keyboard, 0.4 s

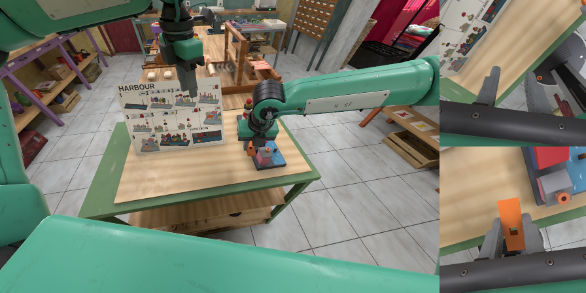R 109 396 334, -1 99 17, 100 1 3, 25. L -86 208 384, 0 100 1, 64 1 -77, 34. Base. Camera 555, 0 76 65, 100 0 0

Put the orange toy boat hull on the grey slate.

R> d74 r20 w42 q3 x24 L> d1
